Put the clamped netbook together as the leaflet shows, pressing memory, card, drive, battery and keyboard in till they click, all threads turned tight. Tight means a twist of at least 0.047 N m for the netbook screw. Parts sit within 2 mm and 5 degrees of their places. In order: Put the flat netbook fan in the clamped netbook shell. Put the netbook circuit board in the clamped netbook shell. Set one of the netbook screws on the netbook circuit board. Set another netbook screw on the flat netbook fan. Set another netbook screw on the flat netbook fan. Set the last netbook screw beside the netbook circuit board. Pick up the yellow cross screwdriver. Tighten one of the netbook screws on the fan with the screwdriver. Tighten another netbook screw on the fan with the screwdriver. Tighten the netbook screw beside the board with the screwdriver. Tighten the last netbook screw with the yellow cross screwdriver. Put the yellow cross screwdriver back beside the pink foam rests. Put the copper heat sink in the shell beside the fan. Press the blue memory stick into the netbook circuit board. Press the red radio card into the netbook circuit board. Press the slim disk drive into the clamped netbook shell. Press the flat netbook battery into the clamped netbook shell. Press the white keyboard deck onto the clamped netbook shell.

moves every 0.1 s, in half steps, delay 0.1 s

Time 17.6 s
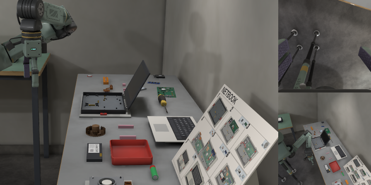C516 R416590598500600500535500406120e426551685

hold
B501501500
B502504499
B505508497
B508512495
B511516494
B513520493
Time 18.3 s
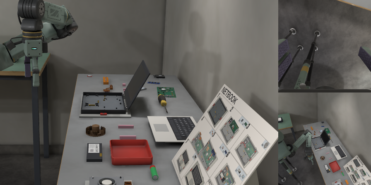C516 R416590600500600500534500406120e427551687

B515524492
B517527490
B519530489
B521532488
B523536487
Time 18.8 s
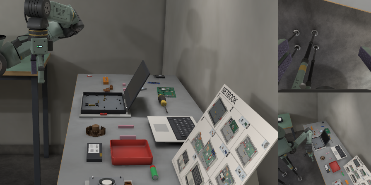C516 R419590612500600500531500405120e432551698

B525538486
B526540485
B527541485
B528543485
B528543484
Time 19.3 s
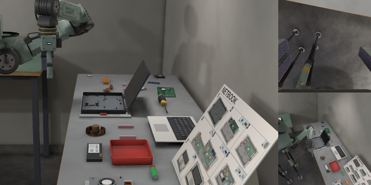C516 R423590629500600500526500403120e441551715

B529545483
B529544484
B530545484
B529544484
B528543484
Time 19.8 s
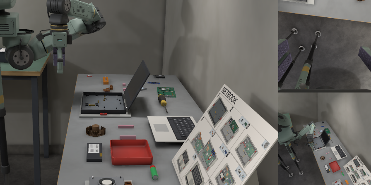C516 R430590649500600500520500402120e453551734

B527541484
B526540485
B525538486
B523536487
B522535487
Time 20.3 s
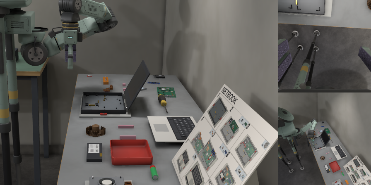C516 R437590667500600500515500401120e465551750

B520532489
B518528490
B516525491
B514522492
B512518494
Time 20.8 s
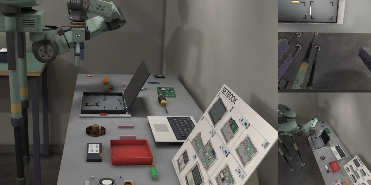C516 R443590681500600500511500401120e474551762

B509513495
B506509496
B503506498
hold
hold
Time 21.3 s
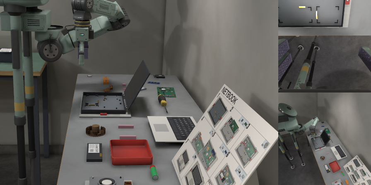C516 R446590686500600500509500400120e478551767

hold
R515506524500506500460
R530512555500514500460
R547518582500522500460e493550589
R555520594500526500460e462524618
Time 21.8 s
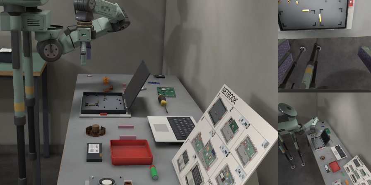C516 R449591692500600500504500400116e479555773

R560522607500528500460e437512636
R559522610502528499462e427512628
R563524612502530499500e413508622
R563524612502530499500e403506609
R563522612502530499500e404508593
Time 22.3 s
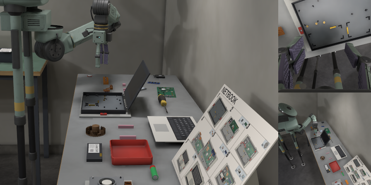C516 R464597719500600499478499402073e463561806

R563524612502530499500e404506579
R564524609502530499500e408496561
R562522611502530499500e419502548
R562522611502528499500e431504537
R564524609502528499500e445512530
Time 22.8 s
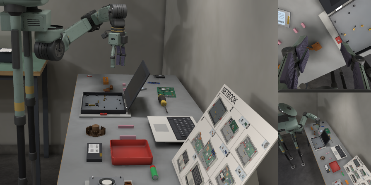C516 R481604749500600499452499412062e438563826

R564524609502530499500e454506521
R565524611502530499500e467514516
R564522609502528499500e481518511
R565524611502530499500e485502506
R565524611502530499500e492500503
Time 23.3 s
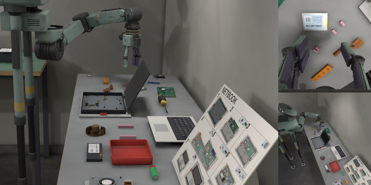C516 R497610779499600499431499428062e427567832

R566522613503530498500e504514502
R566524610503530498500e517526500
R568526611502530499500e525524497
R565524608502528499500e530520493
R565524608503530498500e536518489
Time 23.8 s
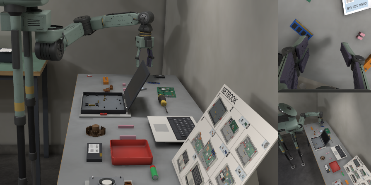C516 R514616809499600499414499450062e429571833

R565524608503530498500e544516483
R565524608502530499500e554514476
R560522597502526499500e561514471
R553518585503522498500e558510468
R545518566503520498500e553508467
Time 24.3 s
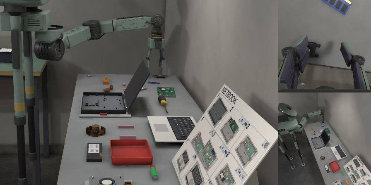C516 R530623837499600499403498474062e442576828

R534518547503516498500
R523528528503514498500
R515532514502512499500
R508522504
R504508499
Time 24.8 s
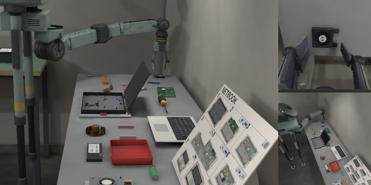C516 R537629849499600499401499488062e452579822

hold
hold
R503516498
R505532497502502499500
R503538498
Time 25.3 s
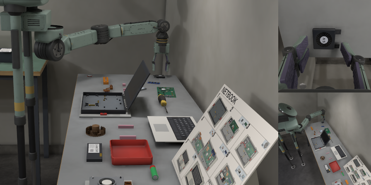C516 R537631849500600500401500489062e452580822

R502532499
R502518499
hold
R500500500
hold
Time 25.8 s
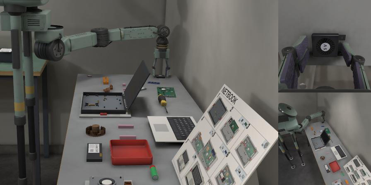C516 R538638849500600500401500490062e452584822

R500500500500500500484
hold
hold
hold
hold
hold
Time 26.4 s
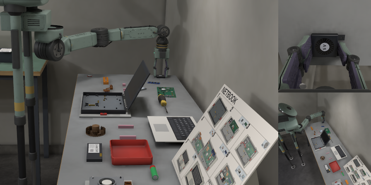C516 R538638849500600500401500490050e452584822

R500500500500500500495
hold
hold
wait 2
R499472498
R497442495e496466498
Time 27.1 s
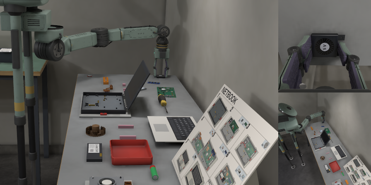C516 R538638849500600500401500490049e452584822

R486428480e483458507
R475434461e464464518
R459460436e444484532
R445484414e434492538
R436498401e430500536
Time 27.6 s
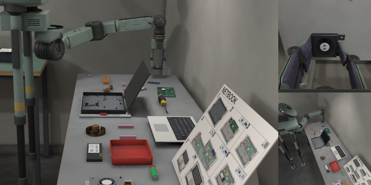C516 R531623838501600501401501490049e444576826

R430500392e439500529
R427502388e443502524
R427502385e456502517
R430500388e467500512
R430500385497500502500e476496507
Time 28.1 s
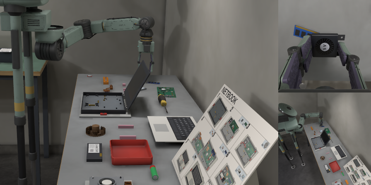C516 R513623809501600502401501490049e428576834

R431500387e484496504
R431500387e490492503
R431500387e499488498
R431500387e509490496
R434502387e521490492
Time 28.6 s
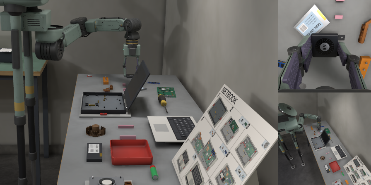C516 R494623780501600501401501490049e424573835

R434500385e534482486
R442500382e551480478
R449500377e569474465
R463500379e582470453
R470502383e586470445
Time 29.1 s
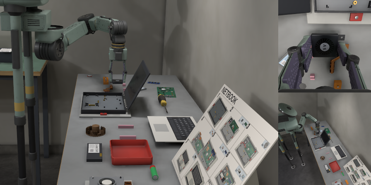C516 R479623749500600501401501490049e435568829

R481508401e578480447
R484518420e564490452
R492532451e542504470
R497540475e523512488
R499528491
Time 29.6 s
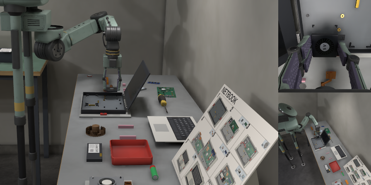C516 R475628729500600501401500490049e453563816

hold
hold
hold
hold
R503504500
R502508499
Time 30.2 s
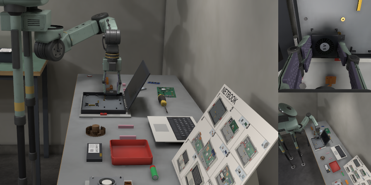C516 R475630728500600500400500490049e454564816

R502512499
R502512499
R502510499
R500510500
R500510500
